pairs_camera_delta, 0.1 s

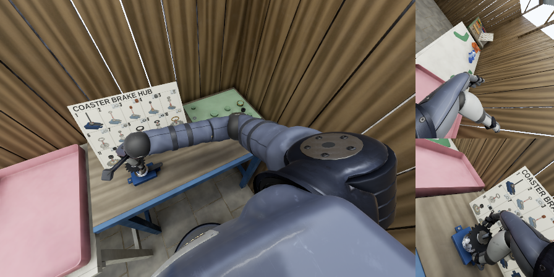R -285 95 604, -1 58 82, -85 -44 30, 73, tips 16 2 124, 24 90 125, 7 90 125, -10 43 56, -22 42 51. L -610 98 150, -60 -69 41, 75 -66 -2, 96, tips 15 12 123, 21 -106 124, 4 -106 125, -13 -107 122, -28 -104 102. Base. Head -36 55. Camera 1518, 0 -58 -82

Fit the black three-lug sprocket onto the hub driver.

R: position x=+0 y=-5 z=-6 grip=+12 thumb thumb_x=+0 thumb_y=-6 thumb_z=+0 index index_x=+0 index_y=+6 index_z=+0 middle middle_x=+0 middle_y=+7 middle_z=+0 ring ring_x=+0 ring_y=+0 ring_z=+4 little little_x=+1 little_y=-3 little_z=+3 | base forward=+0 left=+0 turn_left=+0.0 | head pan=+0.1 tilt=+0.0
